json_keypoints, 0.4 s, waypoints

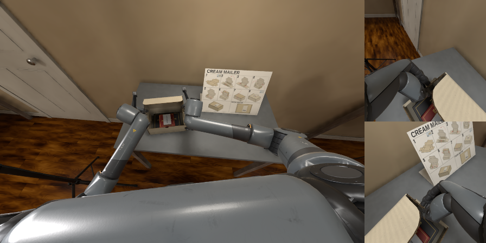R 579 -66 948, 44 55 -71, 42 -82 -38, 6, tips 16 34 124, 24 56 124, 6 57 126, -13 49 121. L 573 171 946, 46 -53 -71, -38 -84 38, 5, tips 17 -33 124, 24 -54 126, 6 -55 125, -13 -48 121. Base. Head -6 58. Camera 114 -7 1524, 53 -5 -85, -10 -99 0
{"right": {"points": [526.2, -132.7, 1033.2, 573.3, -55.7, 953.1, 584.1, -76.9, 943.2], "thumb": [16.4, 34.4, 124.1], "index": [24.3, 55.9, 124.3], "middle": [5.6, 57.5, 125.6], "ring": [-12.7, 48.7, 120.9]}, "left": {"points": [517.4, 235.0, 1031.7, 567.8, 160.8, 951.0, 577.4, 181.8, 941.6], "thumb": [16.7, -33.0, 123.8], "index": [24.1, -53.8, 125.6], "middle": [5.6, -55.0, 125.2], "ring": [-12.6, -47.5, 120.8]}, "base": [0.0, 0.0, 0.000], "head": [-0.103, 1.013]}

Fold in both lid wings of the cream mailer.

{"right": {"points": [495.4, -130.5, 996.4, 557.8, -57.4, 923.9, 568.2, -73.7, 919.1], "thumb": [20.4, 51.5, 118.1], "index": [24.1, 48.5, 122.2], "middle": [5.6, 49.5, 122.1], "ring": [-13.2, 49.4, 120.9]}, "left": {"points": [487.6, 231.7, 994.2, 553.2, 161.2, 922.0, 563.0, 177.9, 917.2], "thumb": [19.2, -50.1, 119.1], "index": [22.9, -43.7, 122.0], "middle": [5.6, -49.2, 123.0], "ring": [-13.0, -48.0, 120.7]}, "base": [0.1, 0.0, 0.000], "head": [-0.098, 1.011]}
